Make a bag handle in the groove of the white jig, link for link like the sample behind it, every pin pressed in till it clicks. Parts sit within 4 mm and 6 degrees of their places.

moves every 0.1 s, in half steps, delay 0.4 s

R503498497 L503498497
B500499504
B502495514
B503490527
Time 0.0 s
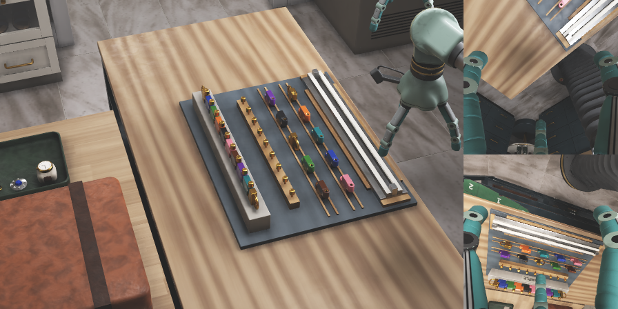C543 R597744640500600500509500400142t500418647i571541647m429541647e635707695 L586741526500600500491500600142t500582647i571459647m429459647e634695476

L501498502 B505485541
B507481553
R501498504 B508478562
B509475569
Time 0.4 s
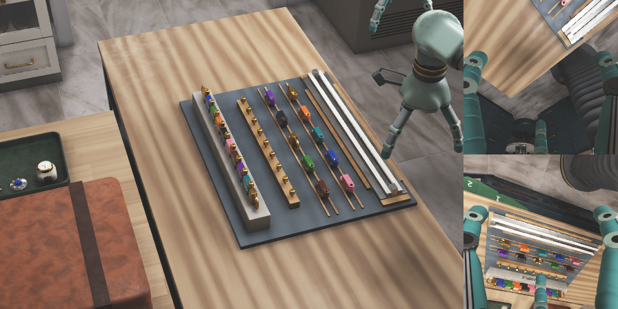C543 R596744637500600500512500401142t500418647i571541647m429541647e633707694 L587740524500600500488500599142t500582647i571459647m429459647e635695475

B510474575
B511473578
B510473576
B510474573
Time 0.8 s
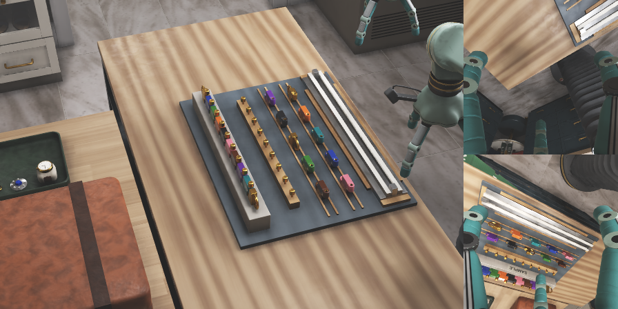C543 R583744626500600500528500404142t500418647i571541647m429541647e613707689 L593741513500600500472500596142t500582647i571459647m429459647e647695473

B509477567
B508480559
B506483548
B504487536
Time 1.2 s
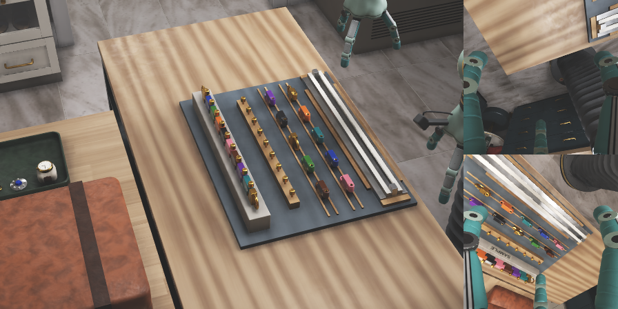C543 R569744607500600500549500413142t500418647i571541647m429541647e585707675 L604741499500600500452500587142t500582647i571459647m429459647e666695471

B502492522
hold
hold
hold
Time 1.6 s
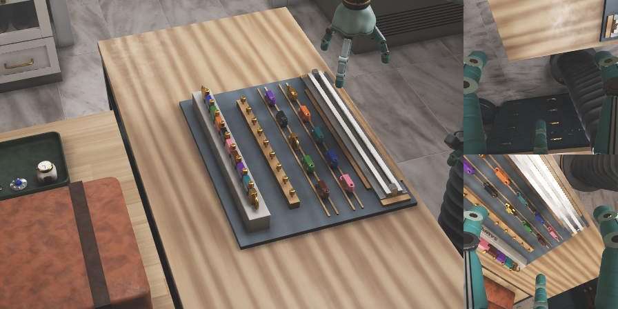C543 R562744591500600500562500422142t500418647i571541647m429541647e565707659 L614741490500600500438500578142t500582647i571459647m429459647e681695473

hold
hold
hold
hold
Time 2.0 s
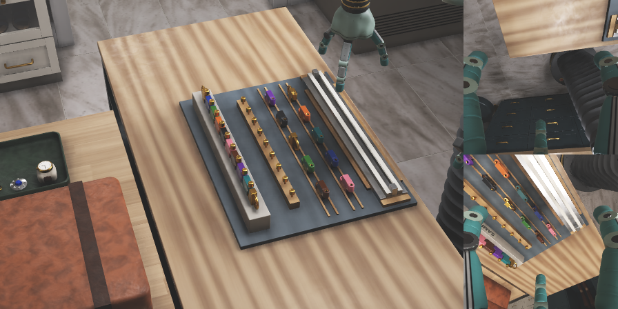C543 R562744589500600500564500423142t500418647i571541647m429541647e561707656 L616740489500600500436500577142t500582647i571459647m429459647e684695474

hold
hold
R503498500500498500500t500501500i499500500m501500500
R501504502500486500500t500509500i492496500m508496500
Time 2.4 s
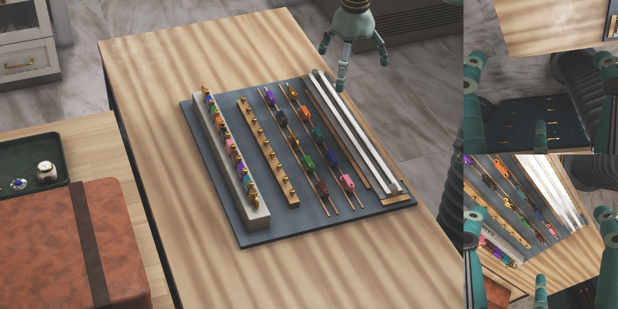C543 R561744589500600500564500423142t500418647i571541647m429541647e561707656 L616741489500600500436500577142t500582647i571459647m429459647e684695474

R497512503500472500500t500512500i490494500m510494500
R493524504500460500500t500511500i491494500m509494500
R488532505500456500500t500508499i491495499m509495499
R484542506500456500500t500506500i491495500m509495500
R482548507498456501500t500505500i491495500m509495500
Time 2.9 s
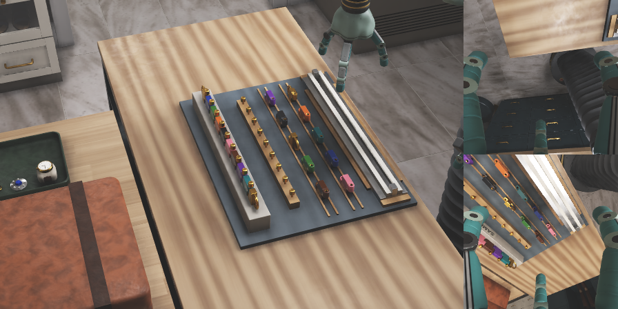C543 R561744589500600500566500425142t500421647i568540647m432540647e561707656 L616741489500600500436500577142t500582647i571459647m429459647e684695474

R480554507498456501500t500506500i490494500m510494500
R478556508500456500500t500507500i490494500m510494500
R478556508500456500500t500508500i490494500m510494500
R478556508500458500500t500508500i490494500m510494500
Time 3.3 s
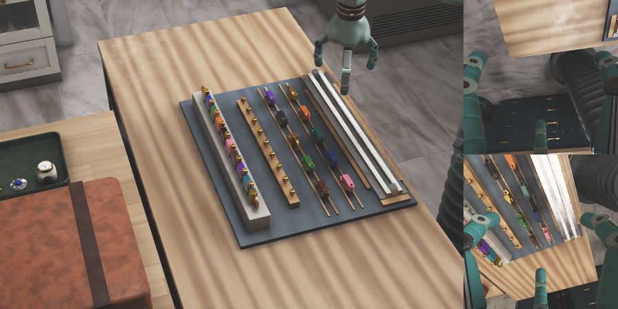C543 R559749590501600500582500443113t500434647i555532647m445532647e561709657 L616741489500600500436500577142t500582647i571459647m429459647e684695474

R479556510500458503500t500508500i490494500m510494500
R478554508500456503500t500508500i490494500m510494500
R478554508498456501500t500509500i489494500m511494500
R478556508500456500500t500512500i489494500m511494500
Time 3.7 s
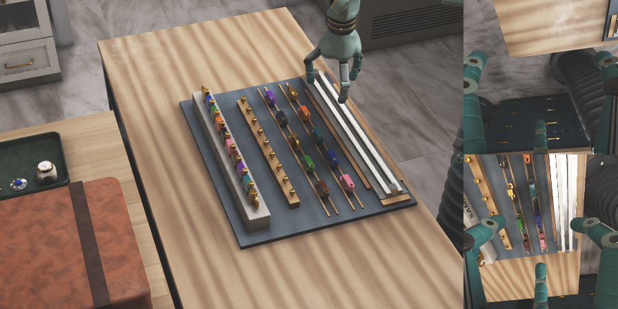C543 R555759591501600500594499466089t500443647i544525647m456525647e561714660 L616741489500600500436500577142t500582647i571459647m429459647e684695474

R480556507500456500500t500512500i489494500m511494500
R480556507500456500500t500512500i490494500m510494500
R478554508500456500500t500512500i495497500m505497500
R478554508498458501500t500513500i496498500m504498500
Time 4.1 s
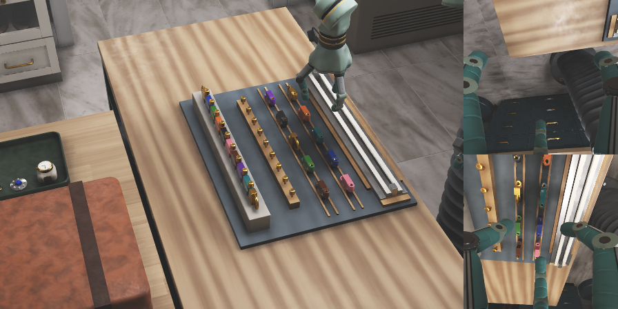C543 R551769592500600500600500492064t500453647i532518647m468518647e561718662 L616741489500600500436500577142t500582647i571459647m429459647e684695474

R478554508500458503500t500504499i494496498m506496498
R477554510500456503500t500513494i480489489m520489489
R477550510500456500500t500504499i496497498m504497498
R475546508500456500500t500513495i488493493m512493493
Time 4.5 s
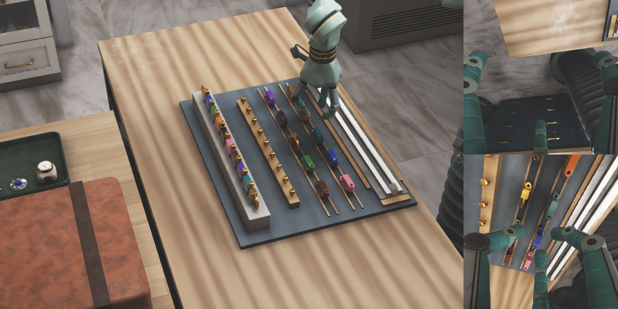C543 R547779593501600500598499518036t500468647i520512647m480512647e561722663 L616741489500600500436500577142t500582647i571459647m429459647e684695474

R478538508500456500500t500496503i511506505m489506505
R481530506498456501500t500496503
R487522506498456501500
R490514504498460501500
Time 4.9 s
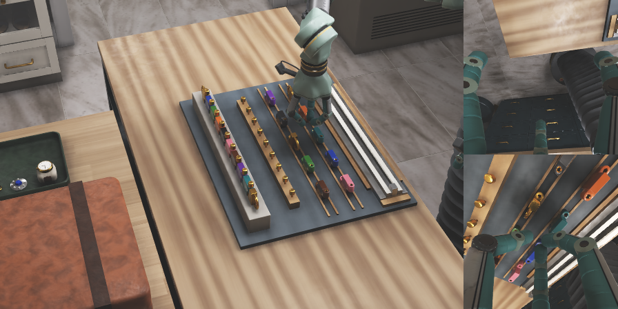C543 R542789595500600500591500543008t500481644i508504641m492504641e561725663 L616740489500600500436500577142t500582647i571459647m429459647e684695474

R494506502500472500500
hold
hold
hold
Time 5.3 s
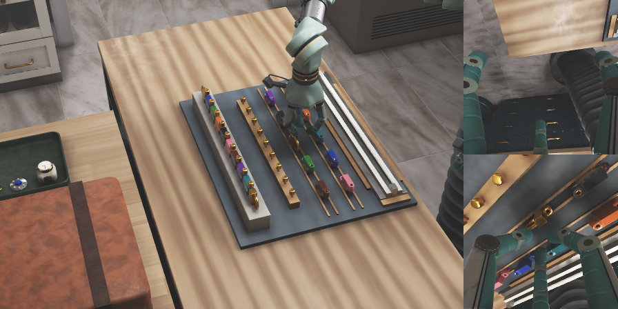C543 R538796596500600500576500565024t500479646i517509646m483509646e561727663 L616741489500600500436500577142t500582647i571459647m429459647e684695474

hold
hold
hold
R506494500
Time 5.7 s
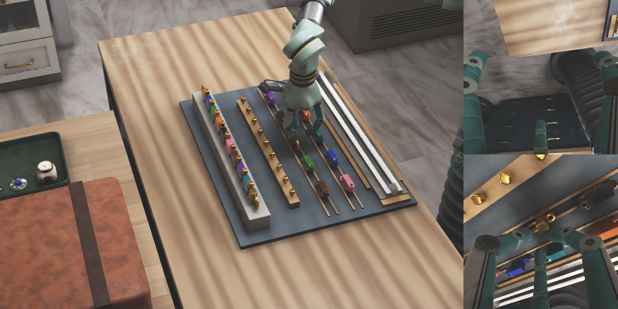C543 R537797597501600500568500574027t500478647i518510646m482510646e561727662 L616741489500600500436500577142t500582647i571459647m429459647e684695474

R507494499
hold
hold
R503496500
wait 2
R489506512501498502500
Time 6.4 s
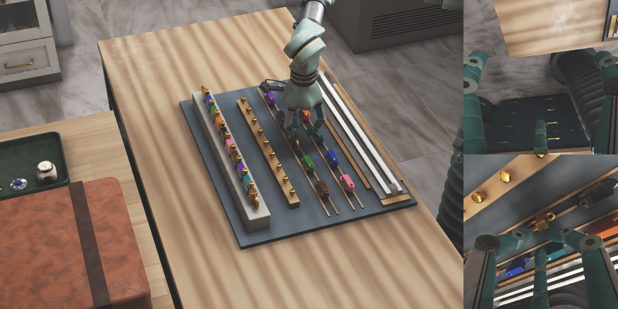C543 R537797596501600500568500573027t500478647i518510646m482510646e561727663 L616741489500600500436500577142t500582647i571459647m429459647e684695474

R476516521
R474528522
R483532514
R495526507
R500514503
R503504500
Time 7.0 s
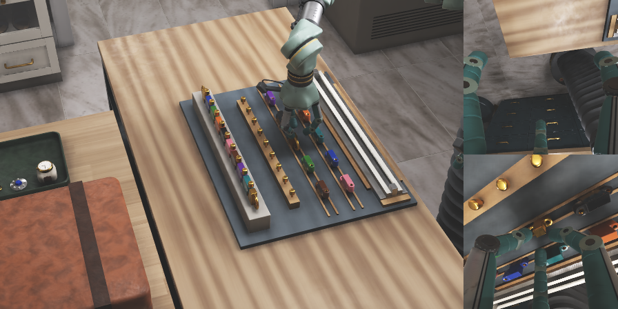C543 R535798599500600500567500574027t500478647i518510646m482510646e561728663 L616741489500600500436500577142t500582647i571459647m429459647e684695474

hold
hold
Rt500505500i497499500m503499500
Ri496498500m504498500
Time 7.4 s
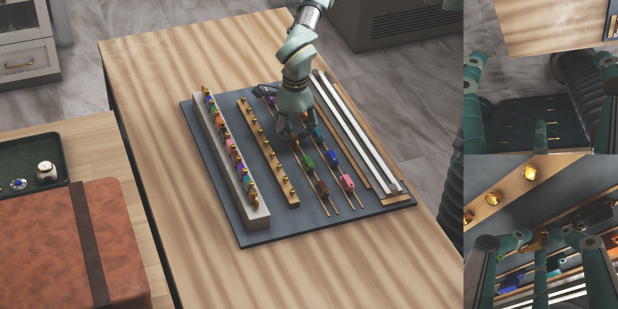C543 R533803600500600500567500574027t500478647i518510646m482510646e561730663 L616741489500600500436500577142t500582647i571459647m429459647e684695474

Rt500505500
Rt500505500i496498500m504498500
Rt500505500i496498500m504498500
Rt500500499i496498500m499500500
Rt500499499i496498500m499500500
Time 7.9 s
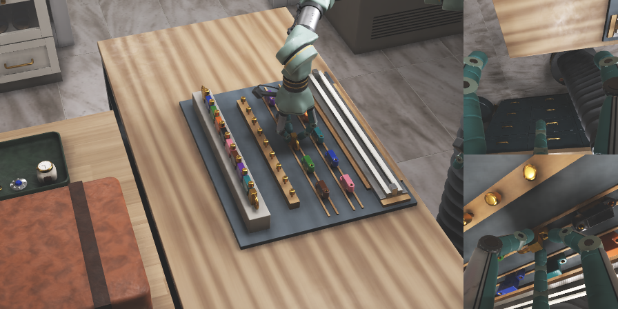C543 R533803600500600500567500574021t500482647i516509646m484509646e562730663 L616740489500600500436500577142t500582647i571459647m429459647e684695474

Ri496498500
Ri496498500
Ri496497500
Ri496497500
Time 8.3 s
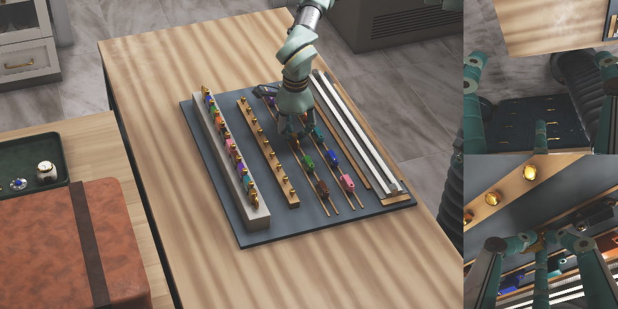C543 R533803600500600500567500574014t500485647i512507646m486509647e562730663 L616741489500600500436500577142t500582647i571459647m429459647e684695474

Ri496497500
Rt500503499i496498498m505497498
Rt500507497i493496494m509494495
R503494500t500506497i495497495m508495496
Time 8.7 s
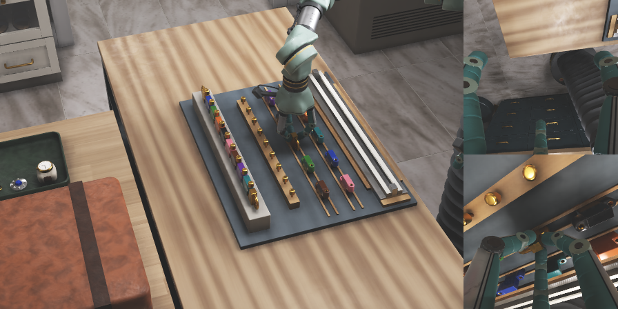C543 R533803600500600500567500574012t500484646i508505647m485509647e562730663 L616741489500600500436500577142t500582647i571459647m429459647e684695474

R503480500t500506497i494497496m508495496
R506462498i495497497
R515444493t500505498
R530434482m507495497
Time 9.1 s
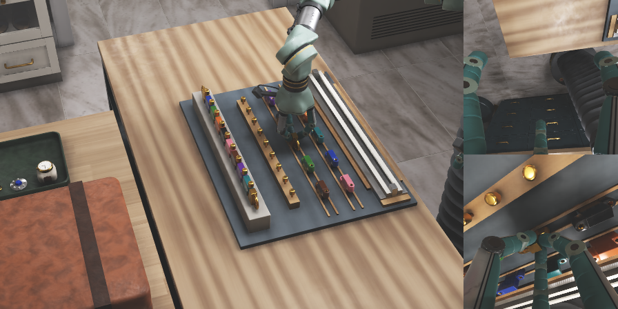C543 R533803600500600500567500574008t500485646i504502646m487508646e562730663 L616740489500600500436500577142t500582647i571459647m429459647e684695474

R556442464
R582458445
R600478432t500506497i493497496m508494495
R607488425t500508496i492496495m509493494
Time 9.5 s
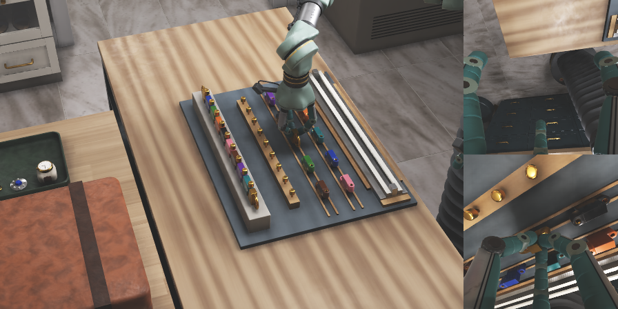C543 R534798600500600500567500574007t500486646i505502645m488508646e562728664 L616741489500600500436500577142t500582647i571459647m429459647e684695474

R609494427t500507497i494497496m507494495e485502437
R609496427t500505498i495498498m506495497e487504430
R610494428e487504421
R610496428e491508413
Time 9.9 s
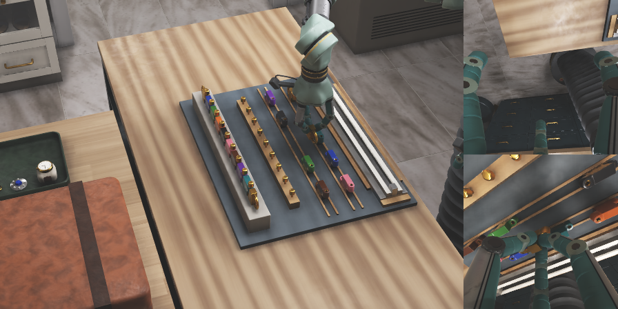C543 R545791592500600500567500574007t500486646i505502645m488508646e561725660 L616740489500600500436500577142t500582647i571459647m429459647e684695474

R606500430m507494496e492510409
R598506433
R580514446499502498500
R561514460t500506497i498499498m506494496
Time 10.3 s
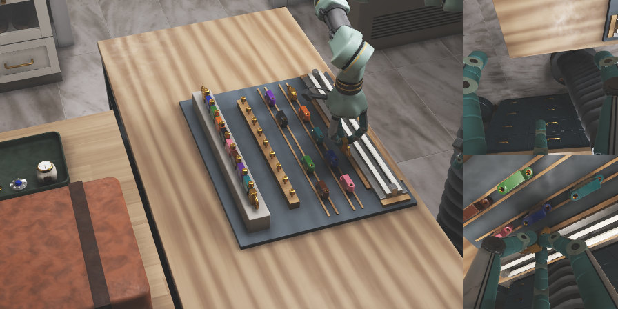C543 R563790579500600500567500574007t500486646i504502645m487508646e558725649 L616741489500600500436500577142t500582647i571459647m429459647e684695474

R535510480
R518504493
hold
hold
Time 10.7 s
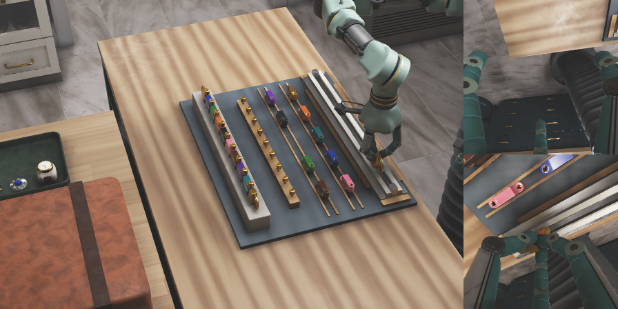C543 R580792567500600500567500574005t500486646i502501645m488508646e558727634 L616741489500600500436500577142t500582647i571459647m429459647e684695474

Ri499499499m505492496
hold
hold
hold
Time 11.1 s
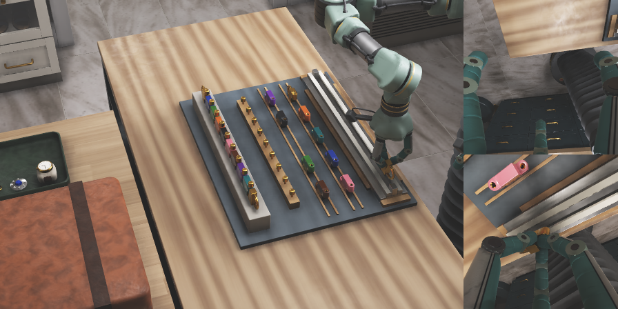C543 R584793565500600500568500573005t500486646i503502644m488509646e558729630 L616741489500600500436500577142t500582647i571459647m429459647e684695474

R501498502
hold
hold
R500512506492502499500
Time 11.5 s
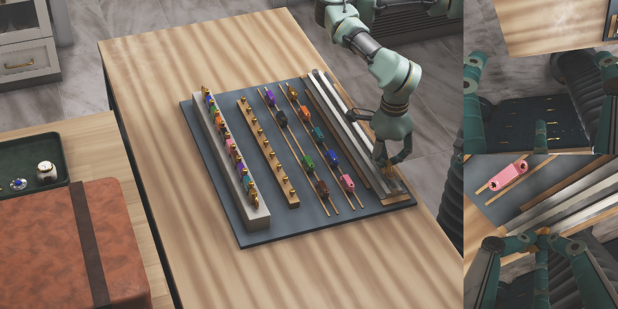C543 R584793565500600500568500573005t500486646i503501644m488508646e558729630 L616741489500600500436500577142t500582647i571459647m429459647e684695474

R499526508483504496500
R499524508476504494500t500507497i500499500m505491496
R501514507476504494500
R503512503483504496500
R503516500
R504516499
R503512497t500506497i499500500m504494497
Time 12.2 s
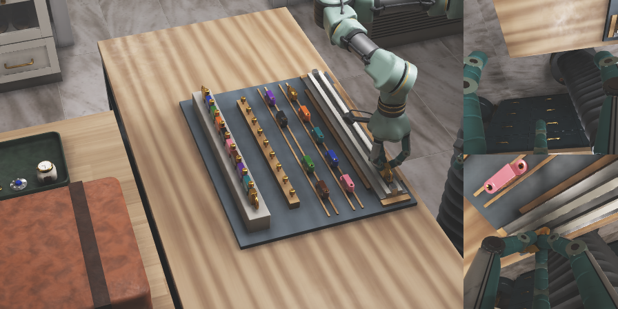C543 R584797565502600492569504572005t500486646i503501644m488508646e558733635 L616741489500600500436500577142t500582647i571459647m429459647e684695474

R503506500t500502499i499500500m501498499
Rt500499500i501500500m499500500
Rt500497500i502501500m498501500
Rt500496500i504502500m497501500
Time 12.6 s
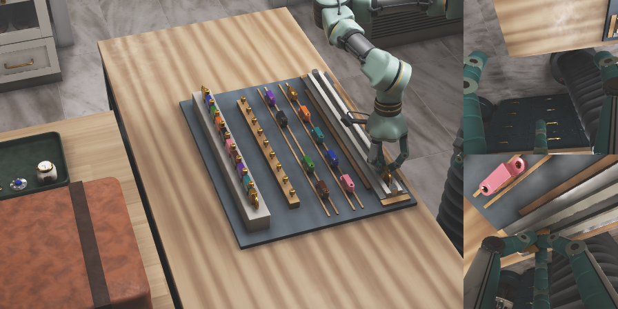C543 R584799565504599485570508571006t500486646i503501644m488508646e558737640 L616740489500600500436500577142t500582647i571459647m429459647e684695474

Ri504502500m497501500
hold
Rt500501500i503502501m501500500
R503494500t500501500i504502501m501500500
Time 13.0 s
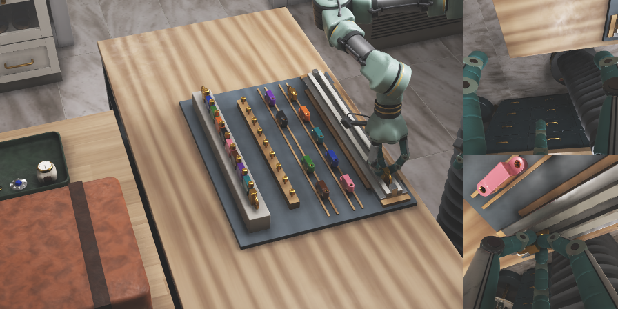C543 R584800565504599485570508571008t500484646i504501644m487509646e558738640 L616741489500600500436500577142t500582647i571459647m429459647e684695474

R503476500
R498456504t500497500i509505502m498501500
R481444524504498502500i510506502m497501501
R460448548507498502500t500497501m497501501
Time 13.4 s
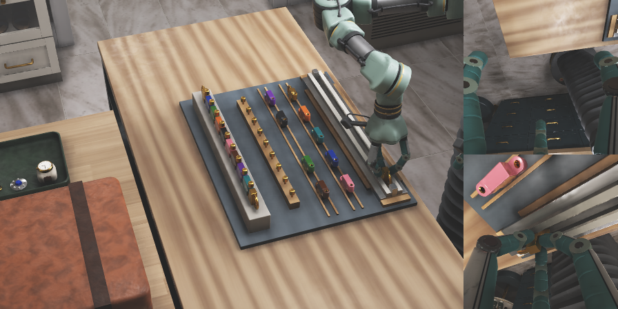C543 R584800565504599485570508571013t500482646i506503644m485510646e558738640 L616741489500600500436500577142t500582647i571459647m429459647e684695474

R436470576511498504500i505504501m497501501
R420492593513498502500
R412508603513496502500m499500500
R410512604513496502500
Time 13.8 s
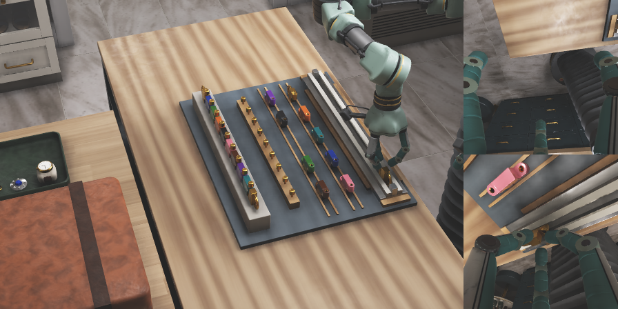C543 R582794567503599486570508571023t500480646i515508646m483510646e558734641 L616741489500600500436500577142t500582647i571459647m429459647e684695474

R410514604512498505500
R416514599512498505500
R429512583
R449510563
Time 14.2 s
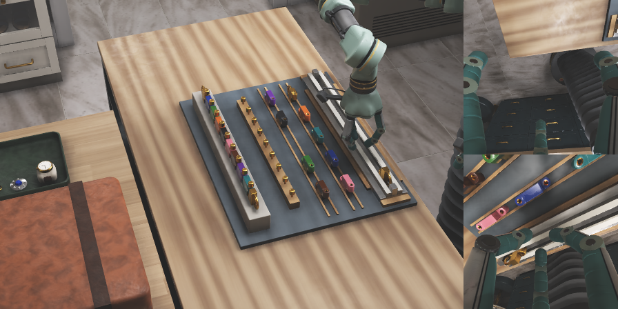C543 R568793583502600493569504573027t500478647i519511646m481511647e559730655 L616740489500600500436500577142t500582647i571459647m429459647e684695474

R470506536
R489502518
hold
hold
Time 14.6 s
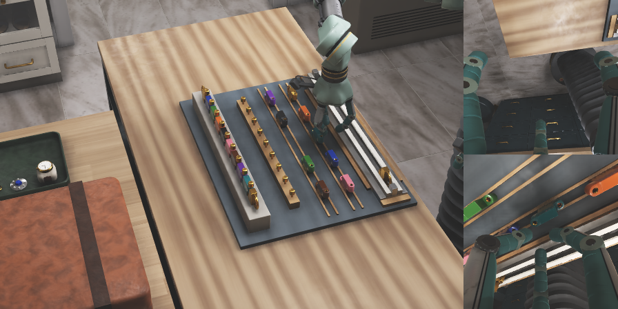C543 R554795599500600499568501574027t500478647i519511646m481511647e563728668 L616740489500600500436500577142t500582647i571459647m429459647e684695474

hold
hold
hold
hold
R503496497
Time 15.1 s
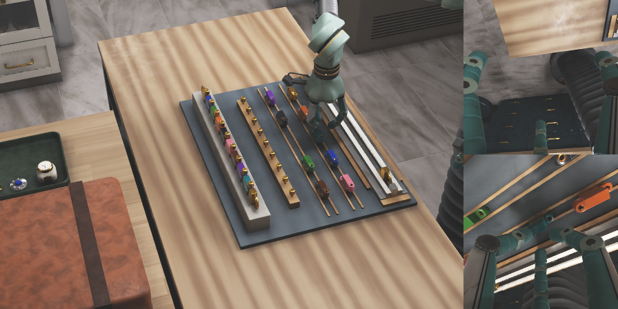C543 R551796602500600499568500574027t500478647i519511646m481511647e564728672 L616741489500600500436500577142t500582647i571459647m429459647e684695474

hold
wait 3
R493506504
R485518507
R484528509
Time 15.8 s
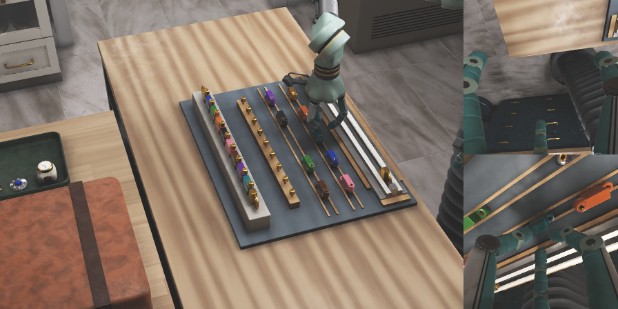C543 R551796602500600499568500574027t500478647i519511646m481511647e564728671 L616741489500600500436500577142t500582647i571459647m429459647e684695474

R491532505
R497526503
R500516500
hold
hold
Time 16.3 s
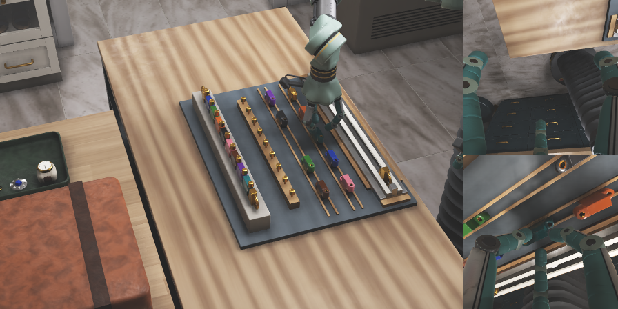C543 R549799603500600499568500574027t500478647i519511646m481511647e564729671 L616740489500600500436500577142t500582647i571459647m429459647e684695474

hold
Rt500505500i496498500m504497500
hold
Rt500505500i496498500m505497500
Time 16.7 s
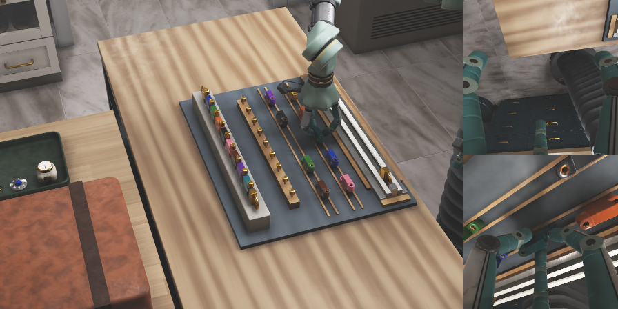C543 R548803603500600499568500574027t500478647i519511646m481511647e564731671 L616741489500600500436500577142t500582647i571459647m429459647e684695474

Rt500505500i496497500m505498500
Rt500505500i496497500m505498500
Rt500500499i496497500m500500499
Rt500502499i499499500m503498499
Rt500506497i495497497m507495496
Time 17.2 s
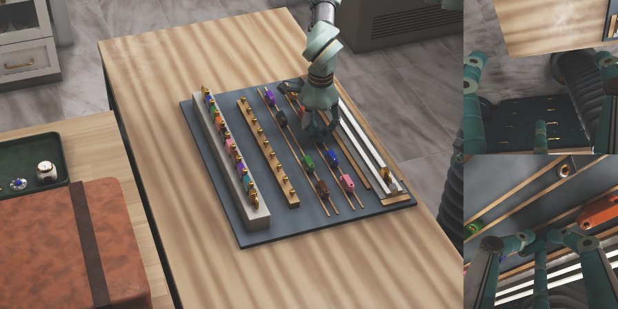C543 R548803603500600499568500574019t500483647i515509646m485508647e564731671 L616741489500600500436500577142t500582647i571459647m429459647e684695474

Rt500510496i491495495m512493494
Ri492496495m510493494
R504488499t500508497m510493495
R504472499
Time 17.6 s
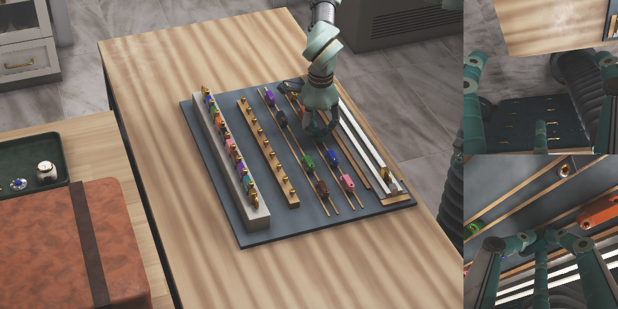C543 R548803603500600499568501574015t500484647i513507647m486508647e564731671 L616741489500600500436500577142t500582647i571459647m429459647e684695474

R515462490m509493495
R536464471e489484472
R560470448
R580476431
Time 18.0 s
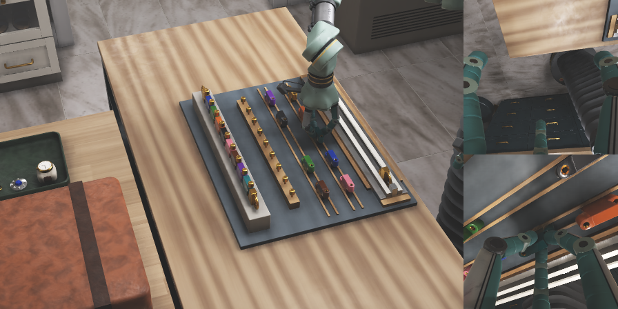C543 R548803603500600499568500574012t500486647i512507646m487508647e564731671 L616741489500600500436500577142t500582647i571459647m429459647e684695474

R591478421
R597478416
R598478418502500499500
R595482420
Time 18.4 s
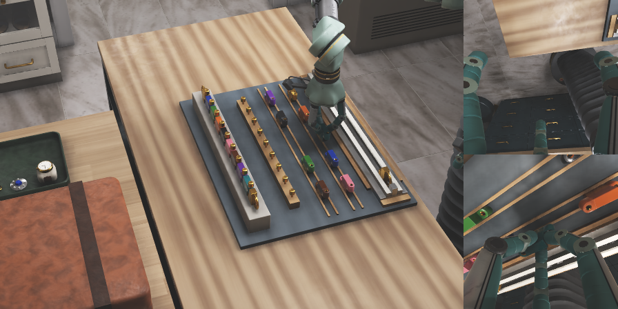C543 R553797599500600499568501574012t500486647i512507646m487508647e563728669 L616740489500600500436500577142t500582647i571459647m429459647e684695474

R584488429
R568494444
R545498464
R524498482
